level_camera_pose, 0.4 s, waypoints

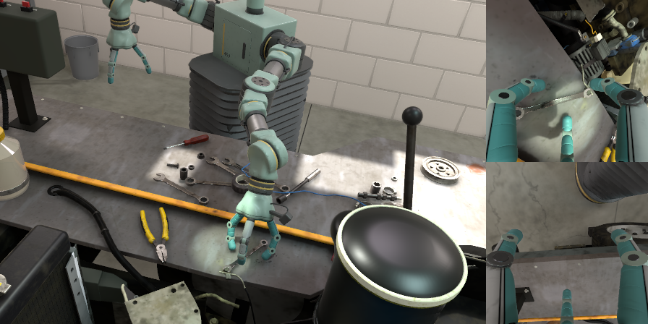R -348 675 1376, 0 100 0, 65 0 -76, 142, tips 0 -82 147, 71 41 147, -71 41 147. L 77 789 697, -13 87 -49, -28 -50 -82, 78, tips 0 48 146, 40 -23 145, -41 -23 145. Camera 796, 5 60 80, 100 -9 0
R413669594500600500565500424142t500500500i500500500m500500500 L519697424487587451472450418078t500500500i500500500m500500500

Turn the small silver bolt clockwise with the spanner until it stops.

L525687429530572438466447422086t500503501i505497502m497498502
